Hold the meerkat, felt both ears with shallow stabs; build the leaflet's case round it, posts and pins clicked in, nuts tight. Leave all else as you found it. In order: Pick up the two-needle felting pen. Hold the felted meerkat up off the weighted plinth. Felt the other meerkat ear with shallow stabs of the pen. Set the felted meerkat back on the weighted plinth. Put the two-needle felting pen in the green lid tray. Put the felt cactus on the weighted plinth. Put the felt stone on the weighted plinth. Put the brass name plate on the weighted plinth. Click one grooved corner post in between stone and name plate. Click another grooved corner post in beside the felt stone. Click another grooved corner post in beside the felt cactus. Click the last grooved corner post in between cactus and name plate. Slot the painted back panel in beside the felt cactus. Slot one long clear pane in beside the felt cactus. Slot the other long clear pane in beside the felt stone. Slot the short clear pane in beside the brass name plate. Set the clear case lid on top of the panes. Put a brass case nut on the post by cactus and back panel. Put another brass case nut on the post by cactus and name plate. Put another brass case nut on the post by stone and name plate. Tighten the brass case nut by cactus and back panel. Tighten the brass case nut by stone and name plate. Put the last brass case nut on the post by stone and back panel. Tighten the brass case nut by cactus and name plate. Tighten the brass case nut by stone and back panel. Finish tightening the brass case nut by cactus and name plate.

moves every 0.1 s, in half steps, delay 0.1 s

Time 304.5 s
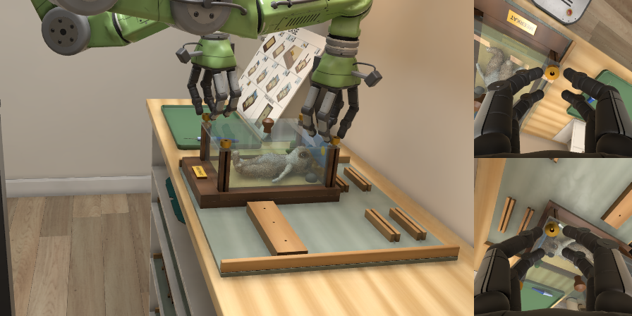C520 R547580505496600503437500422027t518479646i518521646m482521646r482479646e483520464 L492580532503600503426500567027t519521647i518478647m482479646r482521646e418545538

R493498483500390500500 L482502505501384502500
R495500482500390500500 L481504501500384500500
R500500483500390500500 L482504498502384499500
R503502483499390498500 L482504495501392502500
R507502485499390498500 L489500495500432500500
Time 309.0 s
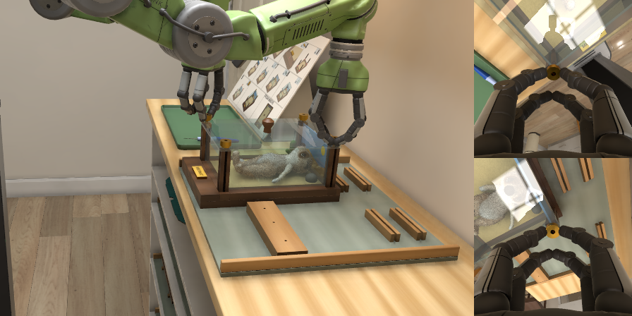C520 R550581498499600495598500482014t518485646i518515646m482505643r482493643e484532464 L485581530495600502454499411014t519515647i518485647m482493643r482506644e412528538

Li500507498m500498501r500502501
Li500508497r500501500
Rt500505498i500492497m500497499r500503499 L497498499t500497499i500504499m500500499
R497498499500502500500t501500500i500499500m500499500r500501500 L497498499502502499500t501500500i500501500r500499500
R497496499500504500500t500499500i500501500m500501500r500499500 L497496499t500501500i500499500r500501500
R497496499500504500500t500499500i500501500m500502500r500498500 L497496499500504500500t500501500i500499500m500498501
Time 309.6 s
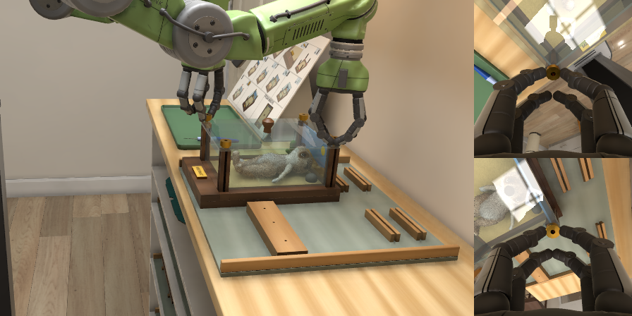C520 R550581498499600495598500481017t518484646i518517647m482506643r482492644e484532464 L485581530495600503454500411017t519516647i518483648m482492643r482508644e412528538

R502496499500478500500t500498500i500502500m500502500r500498500 L498496497500476500500t500502500i500498500m500497501r500503500
R509496496500432500500t500497500i500502500m500503500r500497500 L495498489500428500500t500503499i500497499m500496500r500503500
R513496498500400500500t500495500i500504500m500510502r500492502 L494498485500394500500t500505499i500496499m500492501r500509501
R514496503500392500500t500497500i500503500m500511502r500491502 L498496482500384500500t500503500m500492502r500509502
R512498507500390500500m500510502r500492502 L502496482500384500500m500493502r500508502
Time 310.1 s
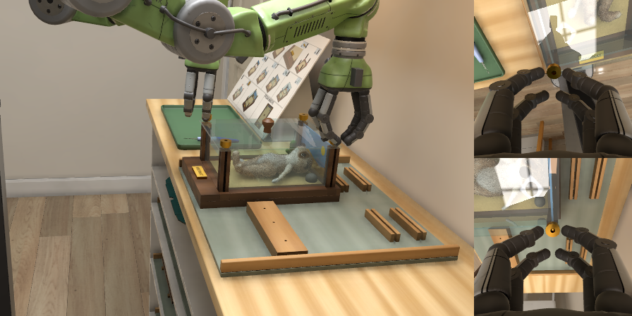C520 R553580498502600495594500534025t518479646i518520647m482513644r482486645e485530464 L484580528495600500509500400025t518521646i518480647m482485644r482514645e412530538

R511498509500390500500m500506502r500495501 L506498484500384500500m500495502r500505502
R508498512500390500500m500504501r500497501 L510500486500384500500r500503501
R505498514500390500500r500498501 L511500488500384500500
R502500513500390500500e501482502 L513498491500384500500r500501500
R499498516500390500500r500499500 L515498494500384500500m500499500e513518498
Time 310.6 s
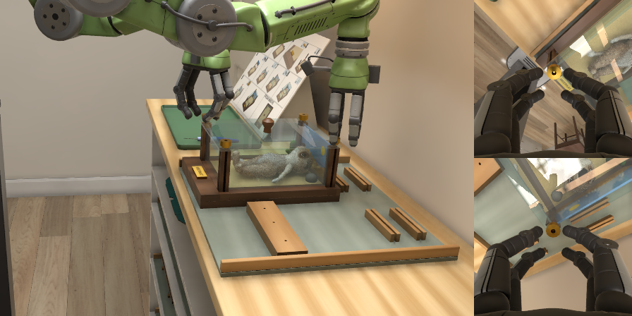C520 R556580502505600499507501600027t518479646i518521647m482521646r482479647e485527465 L488580524499600495597500474027t518522647i518478647m482479647r482521647e415539538

R496498515500390500500 L516500499500384500500e513514498
R493498515500390500500 L514500503500382500500e511512498
R487498513500390500500 L513498508500382500500
R485498510500390500500 L512498511500384500500
R484498509500390500500 L509500513500384500500e511512498
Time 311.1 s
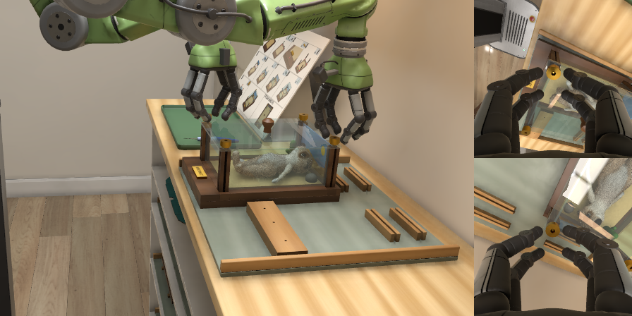C520 R554580506504600503423501564027t518479646i518521647m482521646r482479646e485524465 L492580525504600496574500568027t518522647i518478647m482478647r482521647e417542538

R482498505501390502500e500492500 L506500513501384502500e504500499
R481500501500390500500 L503498515501382502500e503498501
R482500498500390500500e497498499 L499498516502382499500e500500500
R482498495500390500500e501502502 L494500516502384499500e497498499
R484498491500390500500 L490500514500384500500
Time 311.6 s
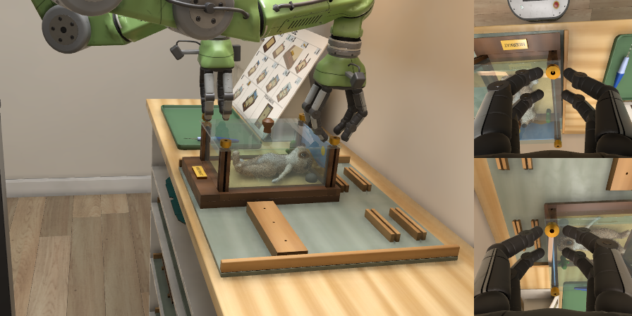C520 R549580507498600505406500465027t518479646i518521647m482521646r482479646e484522465 L493580530505600502472500596027t518522647i518478647m482478647r482521647e418544537

R487498487500390500500 L487498513500382500500
R488498486500390500500 L485498510500384500500
R491498484500390500500 L483500507500384500500
R495498482500390500500 L481502504500384500500
R498500482500388500500 L480504499500384500500
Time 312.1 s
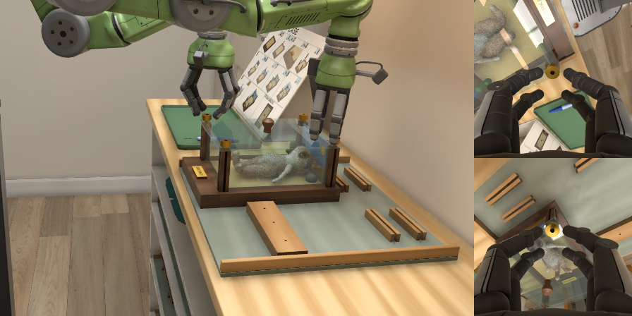C520 R547580503495600501483500401027t518479646i518521647m482521646r482479646e483519464 L489580533501600505401500517027t518522647i518478647m482478647r482521647e418546538

R500502483500390500500 L482504495501384502500
R504502485500390500500 L487502495500410500500
R508502487500390500500 L492502496502456499500
R508502490500414500500
R504500495500460500500 L499498498500500500500
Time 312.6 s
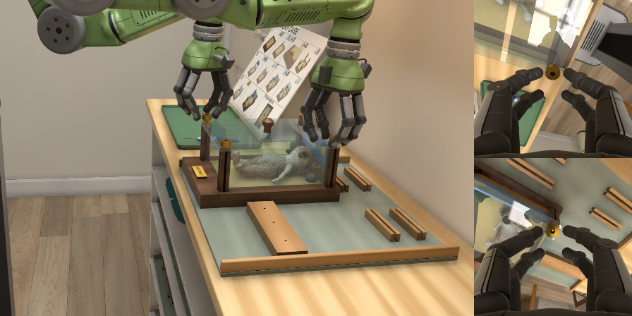C520 R548581499497600496576500435027t518479646i518521647m482521646r482479646e483514464 L486581532497600505416500445027t518522647i518478647m482478647r482521647e416544538

R499498498500490500500
L497500499
L497500499
hold
R497500499500504500500t500505500i500495500m500496500r500505500 L500498500500502500500t500494500i500505500m500505500r500495500
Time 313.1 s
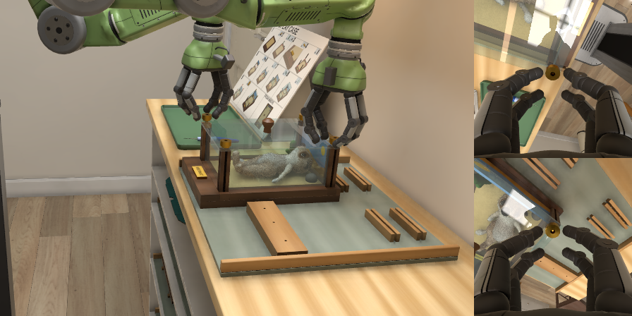C520 R548581499497600496582500443027t518479646i518521647m482521646r482479646e483514464 L486581532497600504416500446027t518522647i518478647m482478647r482521647e416544538

R497500499500508500500 L500498500500508500500
R497500499500510500500t500505500i500495500m500496500r500505500 L500498500500512500500t500494500i500505500m500505500r500495500
R497500499500512500500t500501500i500496500m500496500r500504500 L500500500500512500500t500499500i500501500m500501500r500499500e498492501
R494498502500536500500t500505498i500491497m500493498r500507498 L504500502500534500500t500490496i500514495m500513495r500487495e496482501
R490498507500578500500t500517492i500475488m500478490r500523489 L509500503500576500500t500482492i500524489m500523489r500477489
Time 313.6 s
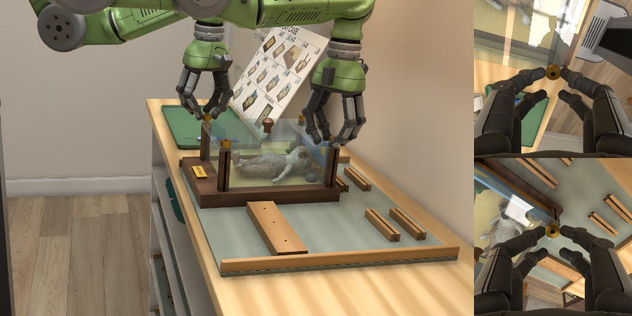C520 R548581499496600496571500430017t518483647i518516647m482515646r482486646e483514464 L487581532497600505408500460016t519516647i518484646m482486646r482514646e416542538

R489500512500606500500t500527486i500464479m500467481r500533480 L514498503499604498500t500481490i500525487m500523488r500477488
R491498516499614498500t500524488i500468482m500476486r500524485 L514498500499612498500t500480491i500526488m500516492r500484492
R497498517499616498500t500523489i500469483m500480489r500520489 L514498495500614500500t500483492i500523489m500513494r500487494e500482500
R500498517502616499500t500521490i500471485m500482490r500518490 L513498491502614499500t500484493i500522490m500512495r500488495e500482500
R503498515502616499500t500519492i500473487m500484492r500516492 L511498488499614498500t500485494i500521491m500510496r500490496e500486500
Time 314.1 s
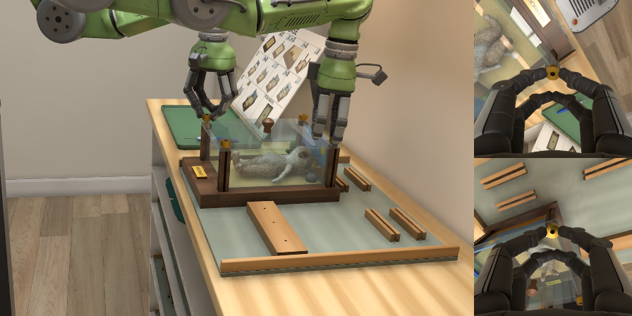C520 R547581504495600501474500404013t518485646i518514646m482506642r482495642e483520464 L492581532503600504420500559013t519514646i518485646m482494642r482505642e415538538

R506498513500616500500t501518492i500474488m500485493r500515493 L509496484500614500500t500486495i500520492m500509496r500491496e500486500
R510498510500616500500t501518492i500476488m500487493r500514493 L506498484500614500500t499487495i500518493m500508497r500492497e500484500
R513498508500616500500t500516493i500477489m500488494r500512494 L502498482500614500500t499489496i500516494m500505498r500495498e498484501
R515498504500618500500t500515494i500479491m500490495r500510495 L498498482500614500500t500491496i500513495m500503499r500497499e498488501
R514498500499618498500i500480492m500491496r500509496 L493498483500614500500t500493497i500510496m500501500r500500499
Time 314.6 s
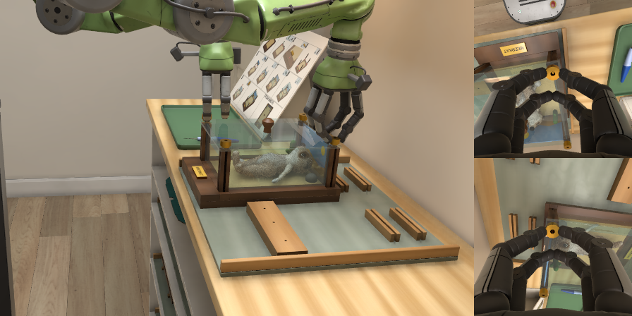C520 R550581507498600505405500470014t518485646i518515646m482506643r482495643e484523465 L493581528505600500505500600014t518514647i518484646m482494643r482506643e415535538

R515498497499616498500t500514494i500481492m500492496r500508496 L491498484500614500500t500495498i500508498m500498501r500502501
R514498493502616499500t500513495i500482493m500493497r500507497 L487498485500614500500i500507498m500497501r500503501
R512498489502616499500t500512495i500483493m500494497r500506497 L484498487500616500500t500495498i500507498
R510498486500618500500t501511496i500484494m500495498r500505498 L482498491500616500500
R506498484500618500500t501510496i500485494r500504498 L479498495500614500500
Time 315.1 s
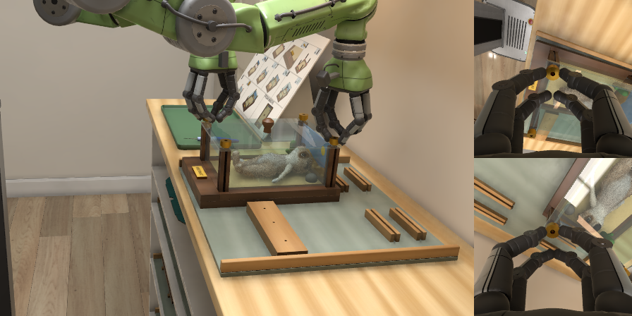C520 R554581506504600504430500572014t518485646i518515646m482507643r482495643e485528465 L491581524502600496591500541015t519515647i518484647m482491644r482509644e414530538

R505498482500616500500i500486494m500496498e502504499 L480498499500614500500t500494498i500509497m500501500r500499500e496494501
R499498481500616500500m500497499r500503499 L481498501500614500500t500493497m500502499r500498499e497502499
R495498482500616500500t500509497i500487495e502504499 L482498505500614500500i500509496r500497499e498504501
R492498481500616500500r500503499e502508499 L482498510500614500500r500498499e497498499
R489498483500616500500m500497499e502504499 L486498512500614500500e497496499
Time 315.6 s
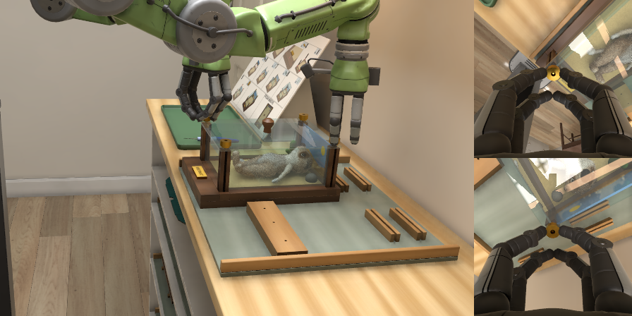C520 R555581500505600498544500590014t518485646i518516647m482507643r482494643e485531465 L486581525496600496572500431015t519516647i518484646m482492644r482507644e412528538

R485498486500616500500t500508497i500487495m500498499r500502499e500498500 L487498513500616500500t500491497i500510496m500502499r500498499e500498500
R483498490500616500500t500507497i500489496m500499499r500501499e500494500 L491498516500616500500t500490496i500511496m500504498r500497498e502500499
R481498494500616500500r500500499 L497498517500614500500r500496498e502496499
R481498496500616500500i500490496m500501500r500499500e500502500 L501498516500614500500r500497499e502494499
R484498499500590500500t500508497i500488496m500498500r500502500 L502498513500588500500t499490496i500512495r500497499e502498499
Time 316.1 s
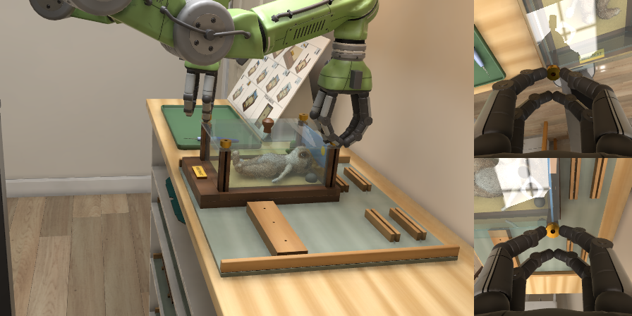C520 R552581498501600495599500512015t518485646i518516647m482508643r482494643e485531464 L484581529494600501482500402015t519515647i518485646m482493643r482506643e412528538

R491498501500542500500t500510496i500485494m500495498r500505498 L502498506500542500500t499489496i501513495m500504499r500496499
R496498501500510500500t500511496i499484494m500494498r500506498 L498498501
Rt500510496i499485494m500496498r500504498 L497498499502502499500
Rt501509497i499486495m500497499r500503499 Lt500490497i501512496m500503499r500497499
Rt501508497i499488495m500498499r500502499 Lt500491497i501511496m500502499r500498499
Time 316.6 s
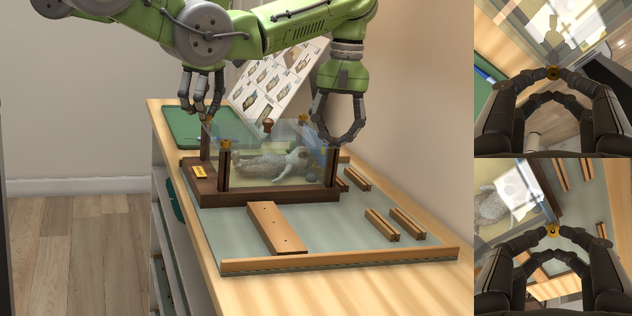C520 R550581498499600495598500482014t518485646i518516647m482507643r482494643e484532464 L485581530495600503454500411014t518515647i518485646m482493643r482506643e412528538

Rt500504499i500494498m500499500r500501500 Lt500496498i500506498m500501499r500499499
R497496499500502500500t499500500i500499500m500499500r500501500 L498496501499502498500t500500499i500501500m500501500r500499500
R497496499500504500500t499499500i500501500m500501500r500499500 Lt500501500i500499500m500499500r500501500
R497496499500504500500t500499500i500501500m500501500r500498500 L497496499500502500500t500501500i500498500m500498500r500502500
R502496499500478500500t500498500i500502500m500502500r500498500 L495496496500478500500t500501500i500498500m500498500r500502500
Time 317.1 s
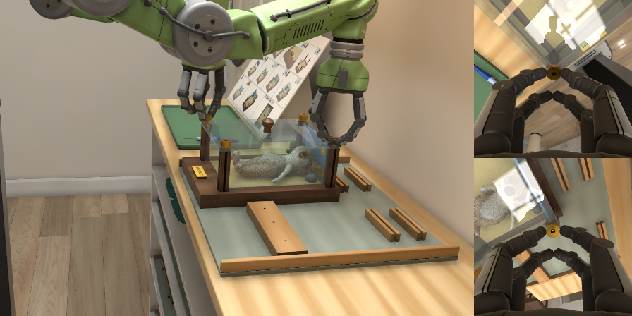C520 R550581498499600495598500481018t518483647i518517647m482508644r482493644e484531464 L485581530496600502453500412018t518517647i518483647m482492644r482507644e412527538

R509496499500430500500t500497500i500502500m500503500r500497500 L493496490500430500500t500502499i500497499m500497500r500503500
R514496500500398500500t500496499i500504499m500508501r500491501 L494496485500398500500t500504500i500496500m500491502r500509502
R514496503502388499500m500510502r500489502 L499496481500388500500t500503500i500497500m500490502r500510502
R513496505502388499500i500502500m500509502r500491502 L502498482500386500500m500491502r500509502
R511498509500388500500t501499500r500494502 L506500484500386500500r500506501
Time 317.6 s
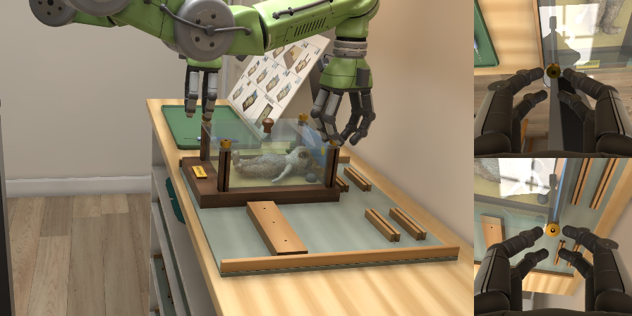C520 R554580499503600496578500563026t518479646i518521646m482518645r482482645e485529464 L485580527495600498538500408026t518521647i518479646m482482645r482517645e413533538

R507498514500386500500m500503501 L508500487500386500500m500497501r500504501
R503498515500386500500r500498501 L511498488500388500500
R500498514500388500500e499482503 L513498491500386500500
R499498516500388500500r500499500e499478503 L513498494500386500500
R496498515500388500500 L513500498500388500500i500499500e511516498
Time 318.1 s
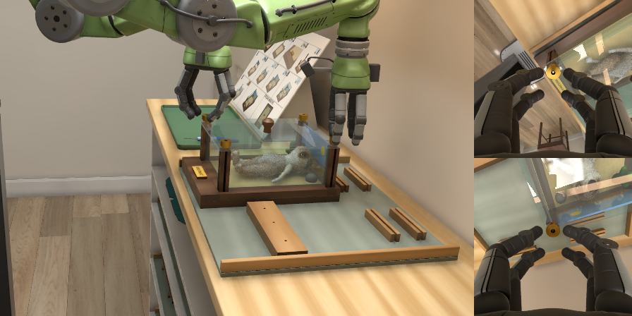C520 R555580503505600500492500600027t519479646i518522647m482521646r482479647e485526465 L488580524499600495598500480026t518521647i518479646m482479646r482521646e415539538

R490498514500388500500 L516500501500388500500e511510498
R487498513502388499500 L513500505500386500500e511508498
R485500510500386500500 L513500508500386500500
R483498507500386500500 L510498510500386500500
R481500504500388500500 L507498514500386500500e508510497
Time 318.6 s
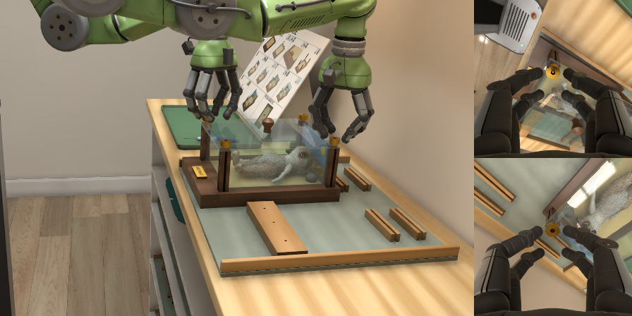C520 R553580507502600504408500540027t519479646i518522647m482521646r482479647e485522465 L492580525504600497564500577027t518521647i518478646m482479646r482521646e418543538

R481498501500388500500e497492499 L503498515500388500500e502500499
R482498495500388500500e497486499 L499500516500388500500e500498500
R483500492500386500500 L496500515500386500500
R483502490500386500500 L493498515500386500500
R487504487500388500500 L490500514500386500500
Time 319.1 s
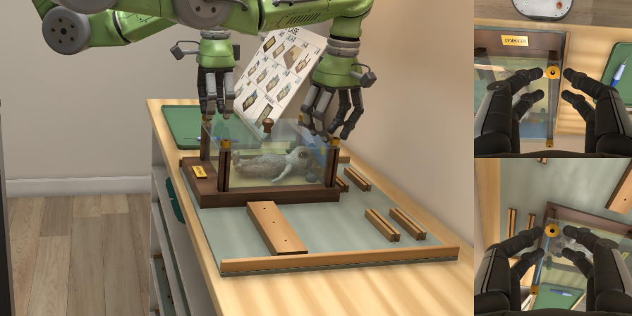C520 R548580506497600504421500438027t519479646i518522647m482521646r482479647e483518465 L493580530505600502462500593027t518521647i518478646m482479646r482521646e418544537

R491502484500388500500 L489502512500386500500
R493502486500412500500 L486504507501388502500
R495500493500458500500 L483504504501388502500
L484502501500412500500
L490500500500458500500
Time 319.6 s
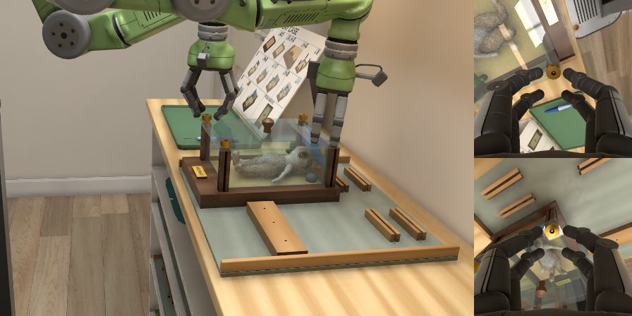C520 R547581503495600501482500402027t519479646i518522647m482521646r482479647e483515464 L490581533500600505401500513027t518521647i518478646m482479646r482521646e418546537

hold
hold
R500498500500504500500t500502500i500497499m500498500r500503500 L500498500502506499500t500496499i500502500m500502500r500498500
R500498500500508500500t500507500i500494499m500492500r500505500 L502498499501508497500t500494499i500508500m500504500r500492500
R500498500500510500500t500510500i500495500m500496500 L502500499499510498500t500495500i500510500m500504500r500491500e498494501
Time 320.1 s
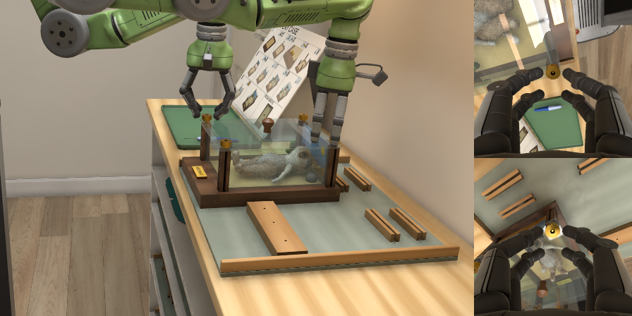C520 R547581504495600501478500402022t519481646i518519646m482518646r482481647e483515464 L489581533501600505400500505021t518518646i518481646m482481646r482519646e417546538

R497498499500510500500t500504500i500496500m500496500r500505500 L499500498500510500500t500499500i500505500m500505500r500496500
R497500499500514500500t500498500i500496500m500496500r500505500 L499498498500514500500t500501500i500499500m500505500r500496500
R498500501500520500500i500501500r500505500 L501500497500522500500m500505500e498490501
R499498503500528500500t500516494i500481492m500482492r500518492 L503500498500528500500t500492498i500512496m500509497r500491497
R501498504500534500500t500530486i500464479m500467479r500534479 L503498498500532500500t500478490i500532484m500527485r500472485e498486501
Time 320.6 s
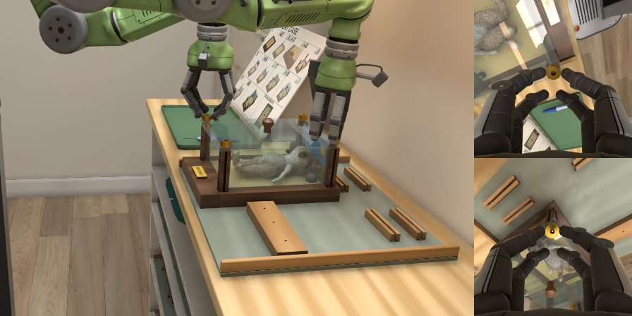C520 R547581504495600502465500406018t519483647i518517647m482512646r482488646e483515464 L490581533501600505402500520020t518518647i518483647m482487646r482512646e417544538

R501498504502534499500t500537478i500454467m500461469r500539469 L503498498502534499500t500467480i500546468m500540470r500460469
R499498503502534499500t500533480i500457470m500468476r500532475 L503498498502536499500t500466479i500546466m500536472r500464471
R499498503500536500500t500529483i500459474m500471480r500529479 L503498498500536500500t500468481i500545468m500534475r500466474
R499498503500536500500t500528484i500461476m500473482r500527482 L503498498500534500500t500469482i500544469m500533476r500467475
R501498502500534500500t499527485i500463477m500474483r500526483 L502496496500534500500i500544470m500533477r500467476
